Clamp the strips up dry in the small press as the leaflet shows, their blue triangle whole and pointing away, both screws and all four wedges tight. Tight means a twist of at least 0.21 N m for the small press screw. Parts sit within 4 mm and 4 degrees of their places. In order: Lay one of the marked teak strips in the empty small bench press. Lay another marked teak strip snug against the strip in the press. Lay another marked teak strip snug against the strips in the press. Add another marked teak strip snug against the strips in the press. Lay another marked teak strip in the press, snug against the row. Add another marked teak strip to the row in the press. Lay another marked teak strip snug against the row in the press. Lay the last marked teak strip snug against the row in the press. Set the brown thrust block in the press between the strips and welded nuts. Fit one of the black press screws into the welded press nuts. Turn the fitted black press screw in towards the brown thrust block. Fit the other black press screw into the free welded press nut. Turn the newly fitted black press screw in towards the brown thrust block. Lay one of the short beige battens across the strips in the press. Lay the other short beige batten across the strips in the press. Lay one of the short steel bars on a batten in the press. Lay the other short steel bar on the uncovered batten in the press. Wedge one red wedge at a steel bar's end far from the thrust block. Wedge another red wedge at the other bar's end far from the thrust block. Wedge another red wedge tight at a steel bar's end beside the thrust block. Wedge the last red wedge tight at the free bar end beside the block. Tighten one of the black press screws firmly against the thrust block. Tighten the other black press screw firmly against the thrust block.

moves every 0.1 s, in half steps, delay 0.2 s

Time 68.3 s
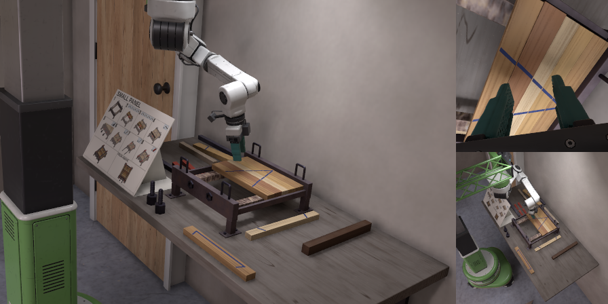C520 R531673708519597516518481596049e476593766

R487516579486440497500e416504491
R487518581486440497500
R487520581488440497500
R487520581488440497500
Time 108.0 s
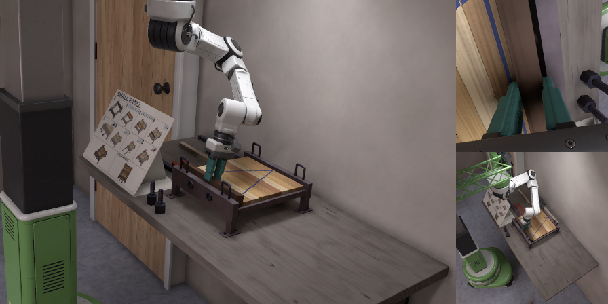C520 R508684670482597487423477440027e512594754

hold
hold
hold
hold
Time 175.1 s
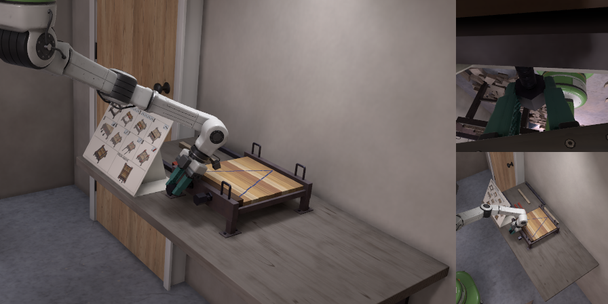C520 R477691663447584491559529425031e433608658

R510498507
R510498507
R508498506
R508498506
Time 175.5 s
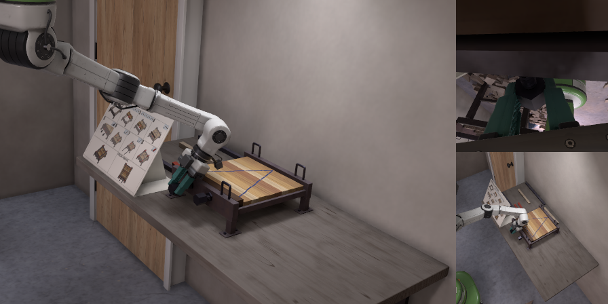C520 R479691664447585491559528425031e435607657

R508496506
R506496504
hold
R502498500
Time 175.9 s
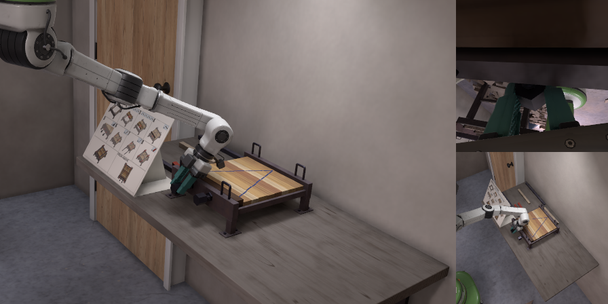C520 R480690665447584491559529425032e438607656

hold
hold
R502498500508500504500
R502498500513500511500
R502498500517500513500
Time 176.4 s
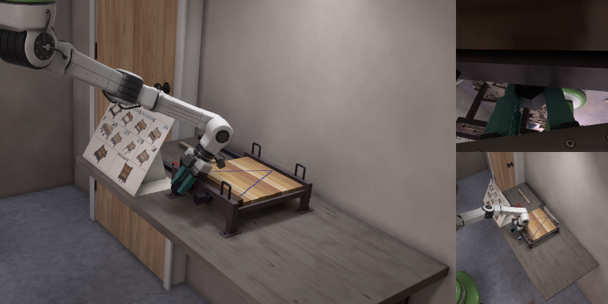C520 R481691665447584491559529425032e438607656

R502498500515500513510
R502498500510500509508
hold
hold
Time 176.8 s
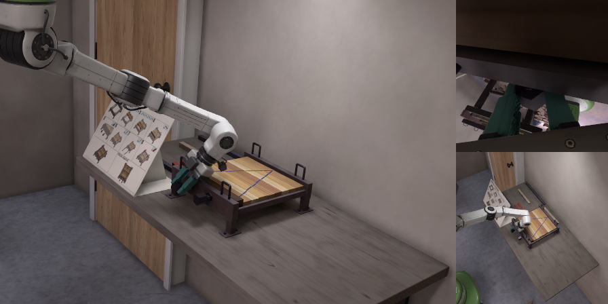C520 R481690666439580500556543429032e444606652

hold
R500500500500500500500
R500500500502502498500
R500500500511508487500e468488532
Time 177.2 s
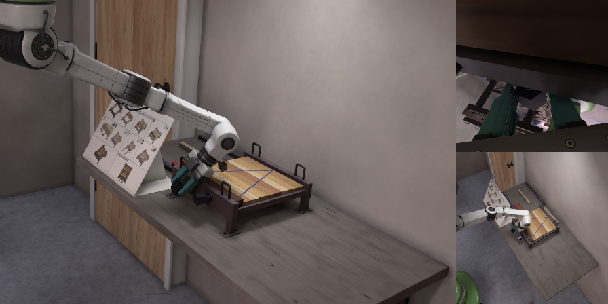C520 R481690666439580500556543429040e444606651

R498500500519516475500
R496500502526520465500
R500500500530524460500
R502498500533526458500
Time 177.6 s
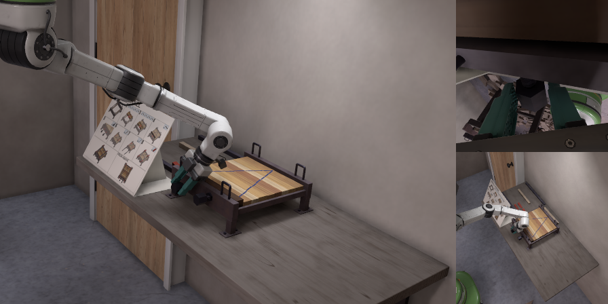C520 R481691666450585513556543429040e438604657

R502498498533526458500e444476535
R502498498532524458500
R502498498532524458500
R502500500533526458500
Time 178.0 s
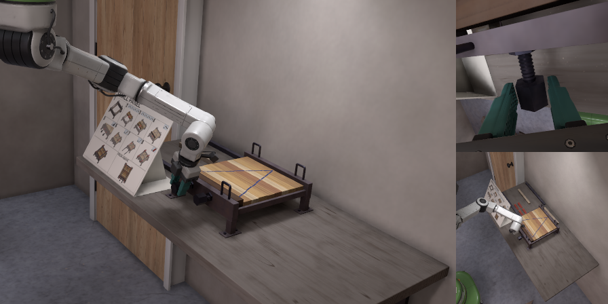C520 R481690666486589543556543429040e421599668

R502498502532526460500
R502498500532526460500
R502498500535526458500
R502498500535526458500
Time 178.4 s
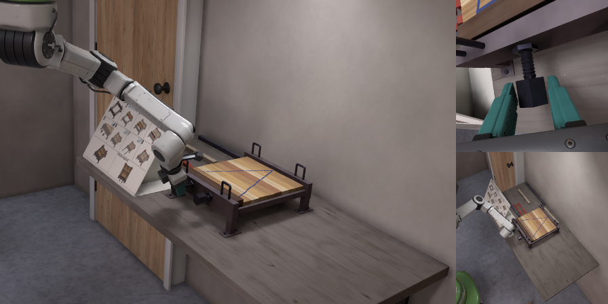C520 R481690666521576562556543429040e413599670

R502496500535524458500
R502496500533526456500
R502496500535526456500
R502496500535526458500e477546483
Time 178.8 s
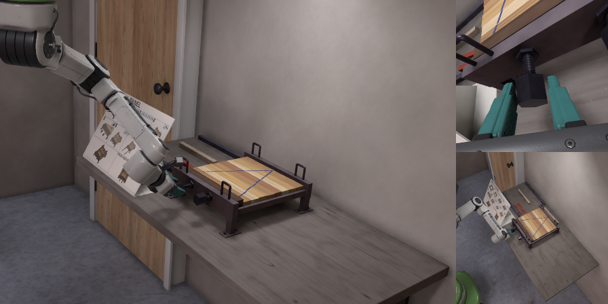C520 R482690666552548570556543429040e408604669

R502496498535526458500e457560475
R500496500530524460500e440568468
R500496498528520466461e438566464
R500496498519514477500e460544472
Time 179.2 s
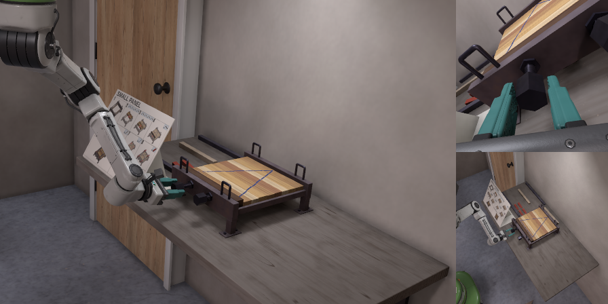C520 R482690666574513566556543429040e399616665

hold
hold
hold
hold
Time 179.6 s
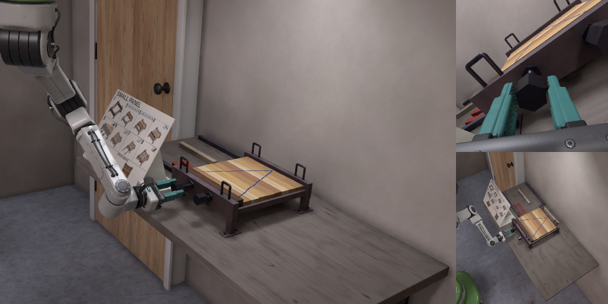C520 R482690666579500562556543429033e394621661

hold
hold
R502500500533500526500e500500500
R502500500565500552500e506498502
R502500500580500563500e500500500
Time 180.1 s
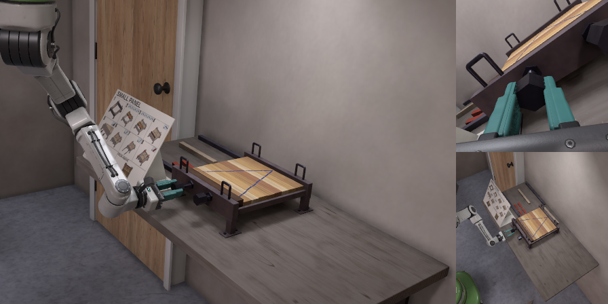C520 R482689666579500562553552433032e394621661

R502500500580500565500e502500500
R502500500580500563500e500500500
R500500500580500563500
R500498500580500565500e522490505
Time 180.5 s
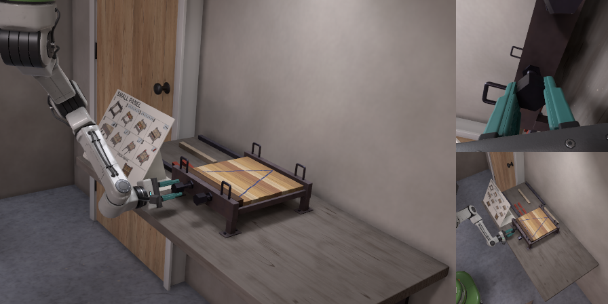C520 R482690666579500562523593471032e394621661

R500498500577500561511e514494503
R500498500550500539500
hold
R500500500
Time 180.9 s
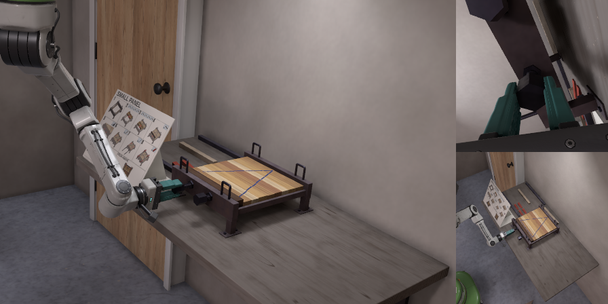C520 R482689666579500562479594526035e398620662

R500500500494500496500
R500500500462500470500
R500500500427500442500e451524485
R500500500408500427500
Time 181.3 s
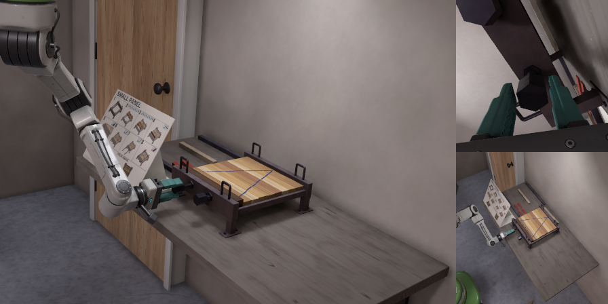C520 R482690666579500562486597517043e396620662

R500498500406500424500
R500498500406500424500
R500498500404500424500
R498500500404502424500
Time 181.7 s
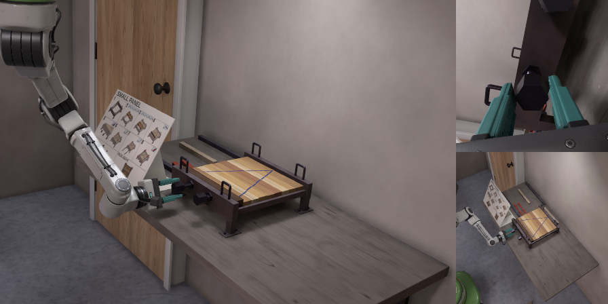C520 R482690666578500562531587461043e388625659

R500500498406502424500
R500498500406500426500e462524472
R500498500404500426500
R500498500404500424500
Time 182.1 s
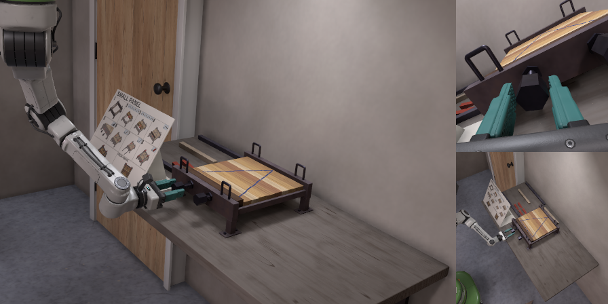C520 R482690666579500562562507422043e378631652

R500500500404500424500
R498500500406500424500
R498500500406500424500
R500500500404500424500
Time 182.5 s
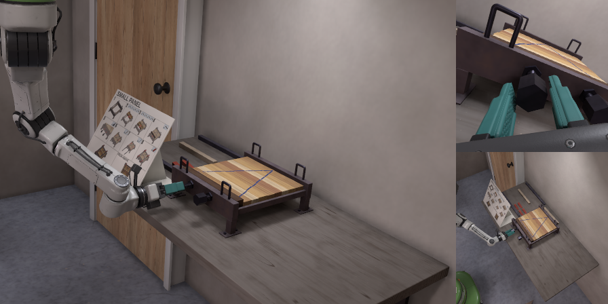C520 R482690666579500562548436440043e373634648

R500500500404500424500
R500498500404500424500e480518469
R500498500406500424500
R500500500406500424500
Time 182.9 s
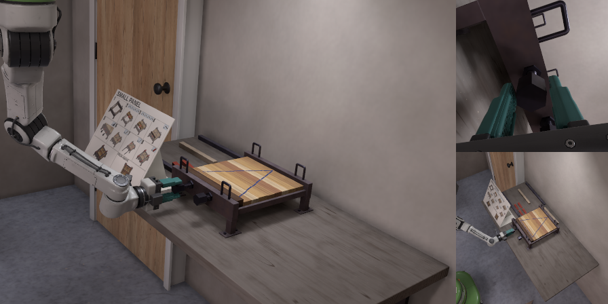C520 R482690666578500562500400500043e369637642

R500500498404500426500
R500500498404502426500
R498500500404500424500e488514471
R498500500404500424500
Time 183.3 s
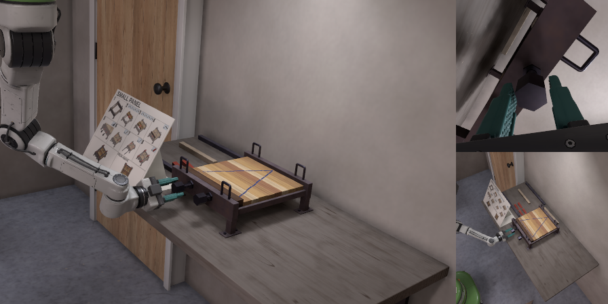C520 R482689666579500562449444565043e365641635

R500498500412500429460
R500500500443500455460
R500500500477500483460
hold
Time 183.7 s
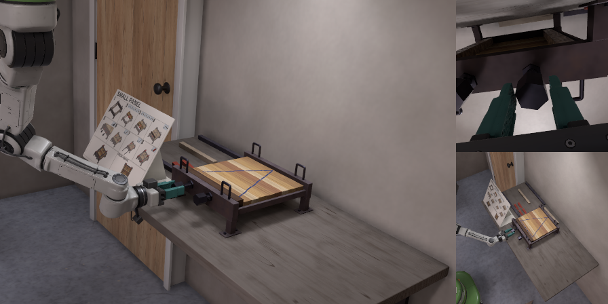C520 R482690666578500562439515578043e363643631

R500498500500500500466
hold
R500500500508500504500
R500500500538500530500e504498504
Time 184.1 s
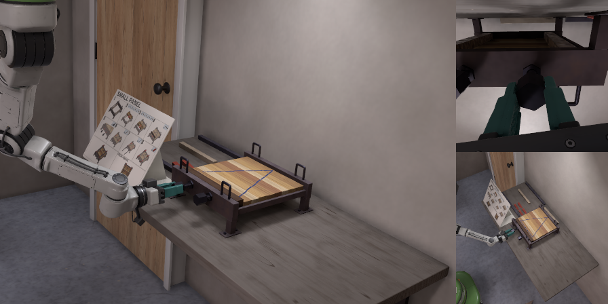C520 R482690666578500562439517577032e363643631

R500500500573500558500
R500500500592500571500
R500500500596500576500
R500500500596500576500e509490523
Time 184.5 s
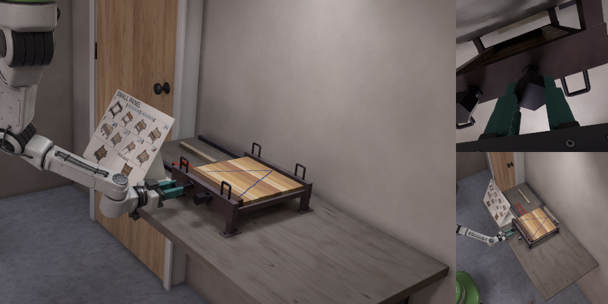C520 R482690666578500562440473576032e364642632

R500500500596500576500
R500498500594500576500
R500498502596500576500
R500498502596500576500e515484525
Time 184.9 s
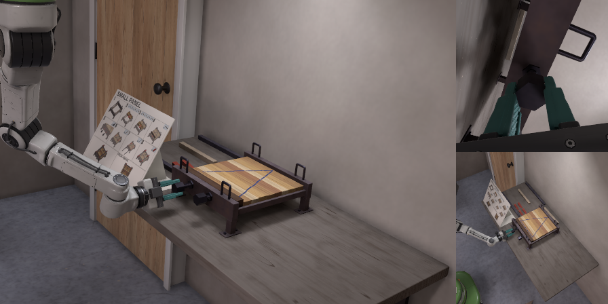C520 R482690666578500562475409533032e366640637

R500498502596500576500
R500498502596500576500
R500498502594500576500
R500496500594500576500
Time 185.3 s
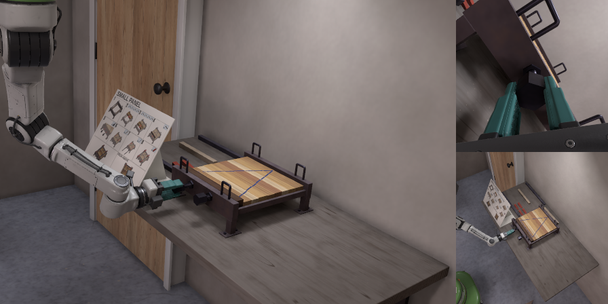C520 R482690666578500562533415458032e371636644

R500496500596500576500
R500496500596500576500
R500496500594500576500e527480526
R500496500594500576500
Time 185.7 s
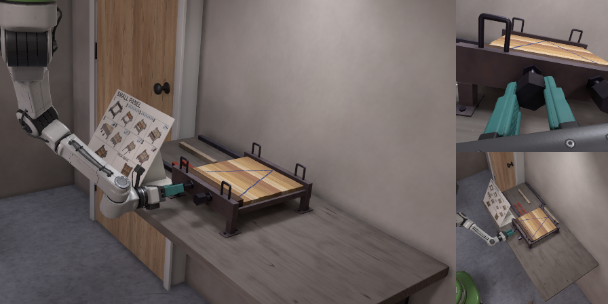C520 R482690666578500562560475424032e375633649

R500496500596500576500
R500496500596500576500
R502496498596500576500
R502498498596500576500
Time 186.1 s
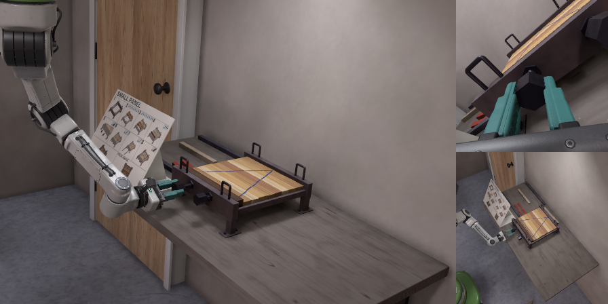C520 R482690667578500562550558436032e381628655

R502498498594500576500e543478521
R502498498594500574500
R502498498588500569500
R502498498557500545500
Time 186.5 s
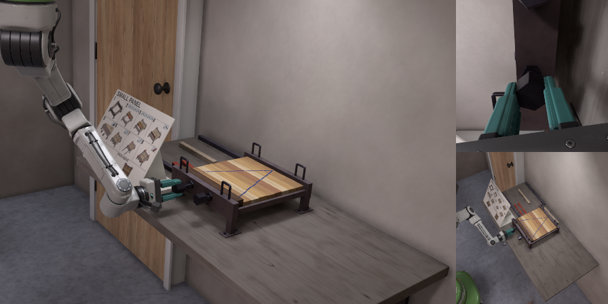C520 R483690667578500562498600502032e393622661

R502500498523500519500
hold
R500500498500500500500
hold
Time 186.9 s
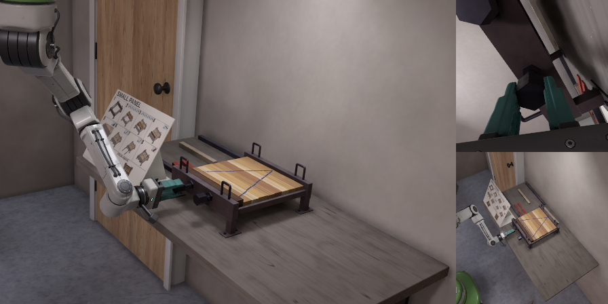C520 R483689667578500562478593528032e398620662

hold
R502500498498500498511
hold
hold
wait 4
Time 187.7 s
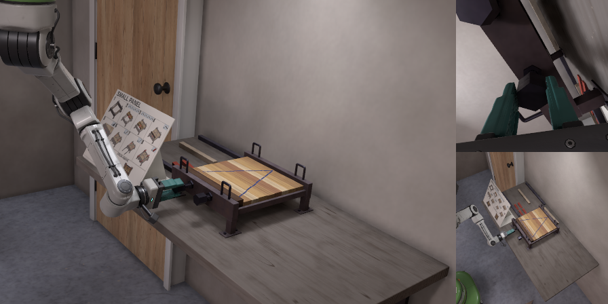C520 R483689667578500562478594528043e398620662

R498500498
R498500498479500485500
R500500500442500457500
R500498500416500433500
R500498500408500425500
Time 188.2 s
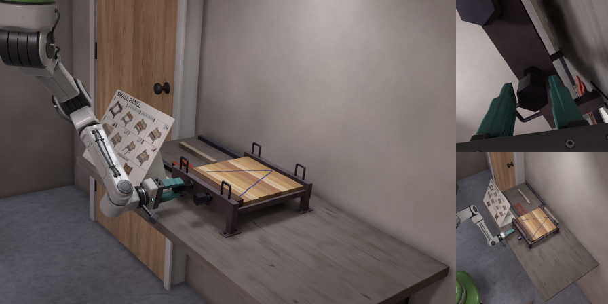C520 R483690667578500562486598517043e395621661

R498500500406500424500
R500500500406500424500e449526475
R500498500404502424500
R500498500404502424500
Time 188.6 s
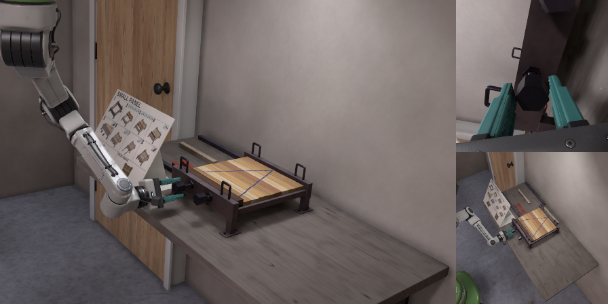C520 R483690667578500562536581454043e385627657

R500500500406500424500
R500500498406500424500
R500498500404500424500
R498498500404500424500
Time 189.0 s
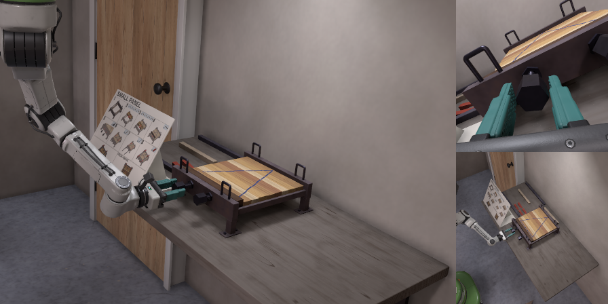C520 R483690667578500562561518423043e379630653

R500500500404500426500e470520468
R500500498406500424500
R500498500406500424500
R500500500404502424500
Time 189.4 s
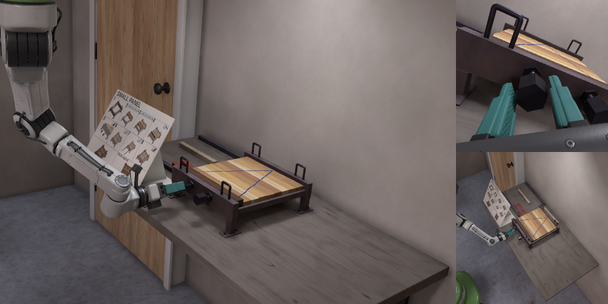C520 R483689667578501562543428446043e371636645

R498500500404500424500
R498500500404500424500
R500498500406500424500
R500500500406500426500e486516469
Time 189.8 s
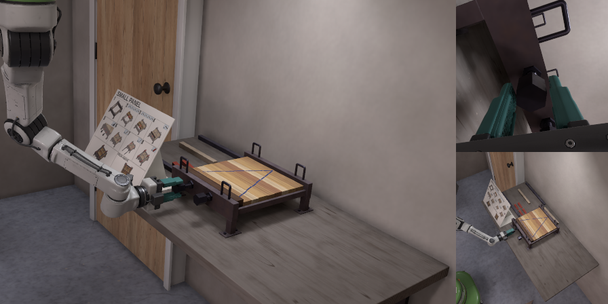C520 R483690667578500562500400500043e368638641

R500500500404500426500
R500498500404500424500
R500498500404500424500
R500500498406500424500
